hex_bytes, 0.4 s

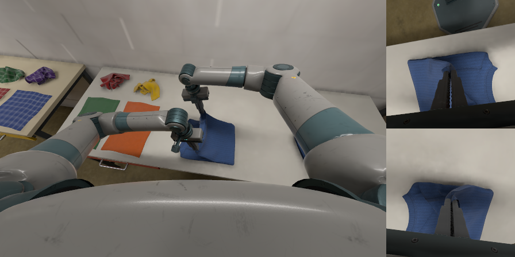R 51 653 459, 27 96 -5, 95 -28 -15, 3. L 14 653 235, 27 96 -4, -95 27 16, 5. Base. Head 0 62. Camera 1627, 0 88 47, 100 0 0

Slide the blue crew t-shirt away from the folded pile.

7E864098A700802806FFF81D9B39838FF80D7FEF39800800800800800
